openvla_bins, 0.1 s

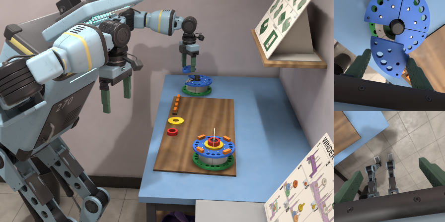R -149 -29 1320, 0 91 42, -42 38 -83, 110. L 105 -216 2150, -1 91 41, 49 36 -79, 69. Base. Camera 841, 0 -91 -42

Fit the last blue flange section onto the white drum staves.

128 128 128 128 128 128 255 127 137 138 128 122 125 148 128 128 128
